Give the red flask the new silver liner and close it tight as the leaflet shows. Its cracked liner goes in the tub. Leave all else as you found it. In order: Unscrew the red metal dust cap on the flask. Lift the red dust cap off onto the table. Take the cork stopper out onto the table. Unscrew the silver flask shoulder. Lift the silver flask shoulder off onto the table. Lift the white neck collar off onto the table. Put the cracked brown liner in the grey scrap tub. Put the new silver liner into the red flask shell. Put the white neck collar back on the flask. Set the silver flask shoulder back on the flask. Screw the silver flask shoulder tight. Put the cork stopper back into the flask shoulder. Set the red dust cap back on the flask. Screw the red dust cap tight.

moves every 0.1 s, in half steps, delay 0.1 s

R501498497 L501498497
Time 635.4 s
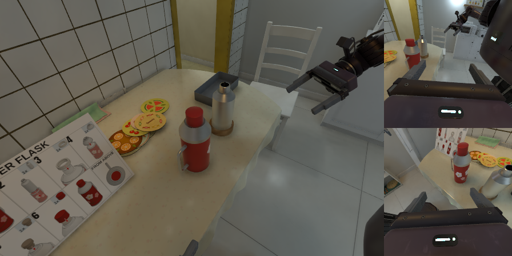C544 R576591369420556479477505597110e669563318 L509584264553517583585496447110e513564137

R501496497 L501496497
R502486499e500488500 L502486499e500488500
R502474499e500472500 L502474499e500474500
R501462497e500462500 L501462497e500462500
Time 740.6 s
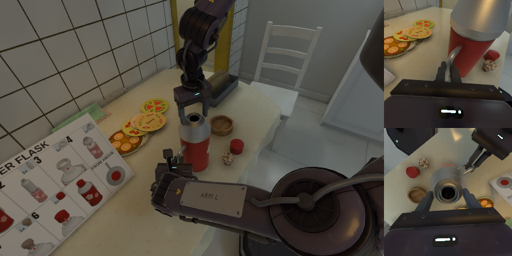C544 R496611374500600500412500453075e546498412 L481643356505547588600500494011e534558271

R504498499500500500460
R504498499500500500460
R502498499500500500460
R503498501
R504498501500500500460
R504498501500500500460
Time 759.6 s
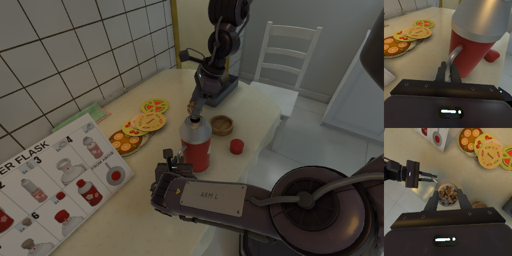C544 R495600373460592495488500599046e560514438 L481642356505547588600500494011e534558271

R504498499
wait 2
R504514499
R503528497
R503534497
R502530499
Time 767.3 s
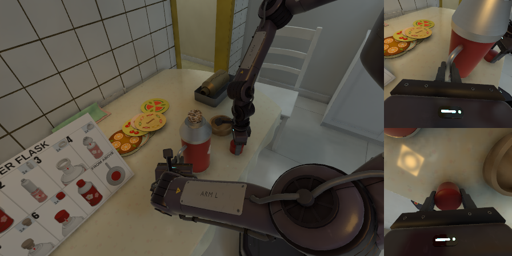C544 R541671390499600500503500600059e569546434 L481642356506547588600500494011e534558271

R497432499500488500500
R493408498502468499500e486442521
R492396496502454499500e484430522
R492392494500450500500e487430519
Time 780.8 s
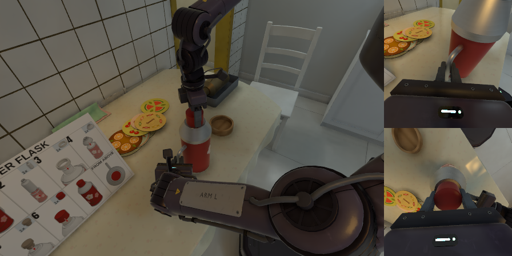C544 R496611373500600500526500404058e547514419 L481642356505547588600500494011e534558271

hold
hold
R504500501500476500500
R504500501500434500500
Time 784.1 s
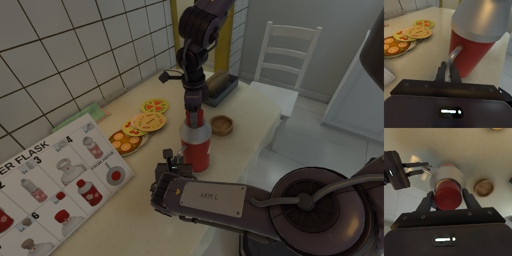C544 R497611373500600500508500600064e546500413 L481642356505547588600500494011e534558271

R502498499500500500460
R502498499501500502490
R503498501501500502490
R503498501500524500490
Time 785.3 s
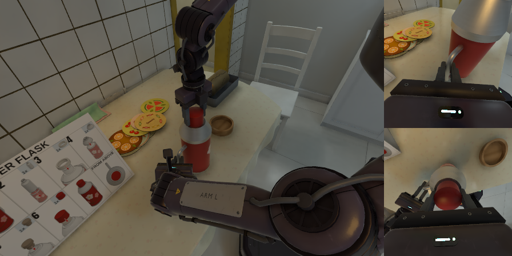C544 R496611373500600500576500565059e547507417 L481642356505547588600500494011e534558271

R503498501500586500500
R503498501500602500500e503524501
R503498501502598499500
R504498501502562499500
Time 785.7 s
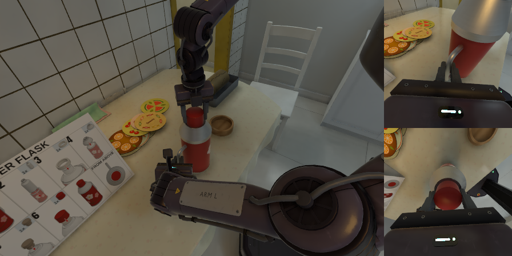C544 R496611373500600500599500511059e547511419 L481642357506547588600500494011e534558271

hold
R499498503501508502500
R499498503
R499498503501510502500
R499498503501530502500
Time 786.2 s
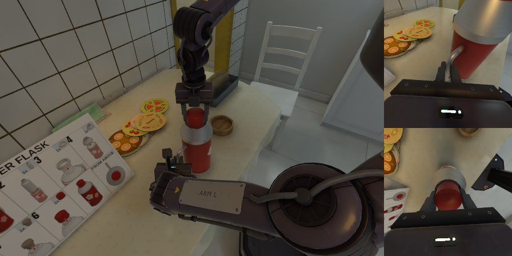C544 R497611373501600500600499495058e547512419 L481642357505548588600500494011e534557272

R499498503500552500500
R498498501501562502500e498506494
R496498501501562504500e496496493
R494498500501540504500
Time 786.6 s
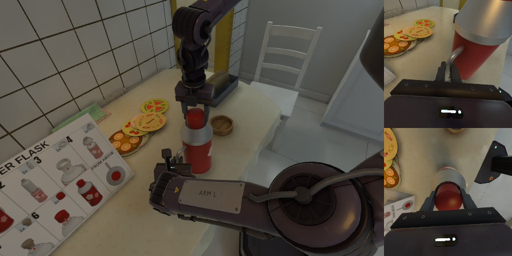C544 R498611373502600500594499467059e547514419 L480643356505548588600499494012e534557272

R494498500499518504500
hold
hold
R494500500501504504532 L511496501501502504529
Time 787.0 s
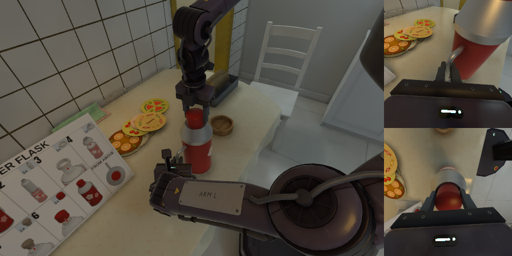C544 R498610373502600500588498452058e547513419 L480643356505548588600499495011e534558272

hold
hold
hold
hold
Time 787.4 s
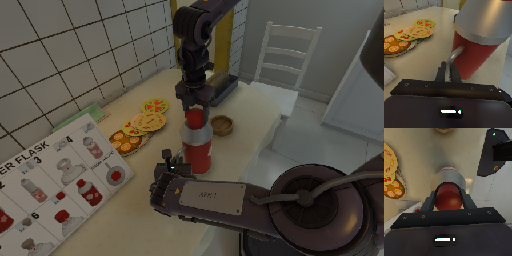C544 R497610373501600500588499452065e547513419 L481642356505547588600499495011e534558271

hold
R504498499
hold
R504494499 L503494497
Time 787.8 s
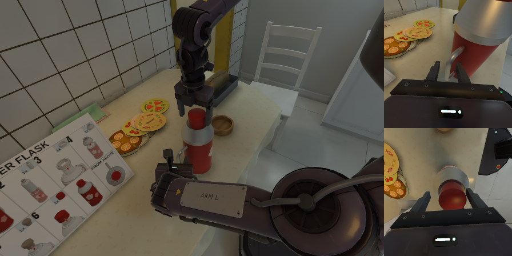C544 R496611373500600501587500450090e547513419 L481642356505547588600500494040e534558271

R504474499 L502484479
R504450501500498500500e500462500 L501474456e494480454
R506436500501488502500e501436497 L500462433e494474433
R509432501506474505500e501428491 L498450421
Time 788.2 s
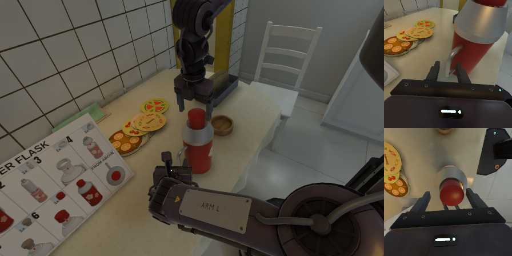C544 R497603373500600501588500452090e548509419 L481639350505547588600500494040e534556264

R514440504511448507500e506434494 L497444415
R516450505516426510500e509442495 L498442419
R519458507518418509500e512450498 L499454435
R521462508518418511500e516454505 L501468458
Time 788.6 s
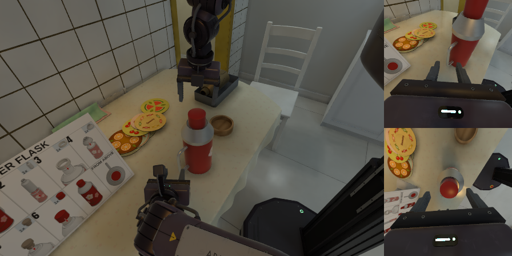C544 R499591374492599508599509494090e550494420 L480627332505547588600501494040e536549246

R528472510516418512500e520468517 L502482480
R532480509516418512500e522478524
R536486508518418511500e522480524
R539490505518418511500e525478526
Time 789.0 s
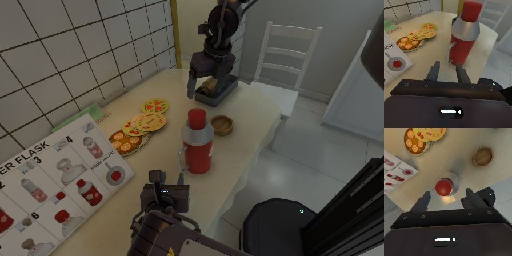C544 R505586375477597511582514555090e554486424 L480624328505547588600500494040e537546241

R541496504516418510500e530480528
R542498501516416510500
R545498503516416512500
R547498502516420512500
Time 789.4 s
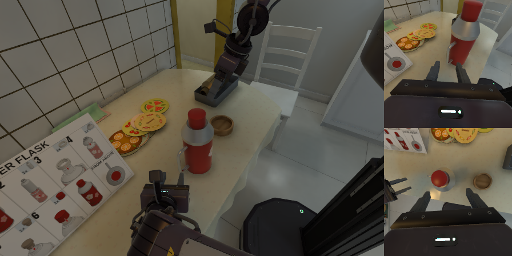C544 R513585376463593504531508595090e561481430 L480625328505547588600500494040e537546241

R539498503513436508500e535514544
R528500502510454505500e527522540
R515500502505476503500
R506500500
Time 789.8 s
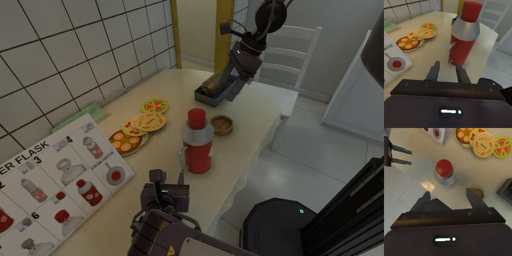C544 R521585376458591495488500599090e569483440 L480624328505547588600501494040e537546241

hold
R504498499500500500500
hold
hold
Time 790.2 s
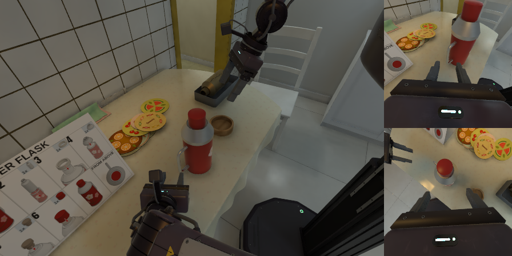C544 R521585376458591495487500599090e570483441 L479624328505547588600500494040e537546241

R503500501
hold
hold
hold
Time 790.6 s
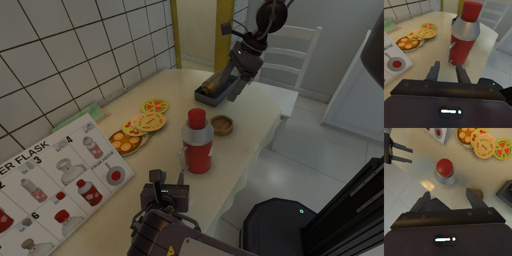C544 R521585376458591495487500599090e570483441 L480624328505547588600500494040e537546241

hold
hold
hold
hold
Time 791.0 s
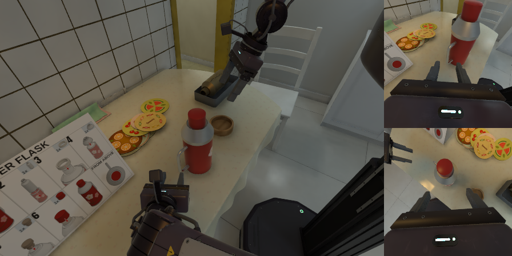C544 R521585376458591495487500599090e570483441 L480624328505547588600500494040e537546241

hold
hold
hold
hold
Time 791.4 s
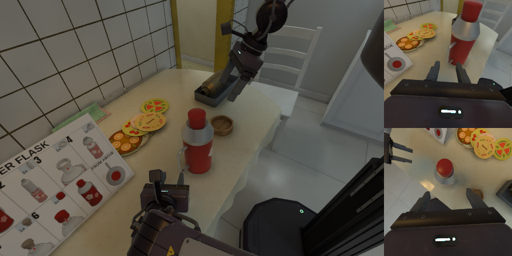C544 R521585376458591495487500599090e570483441 L480624328505547588600500494040e537546241

done
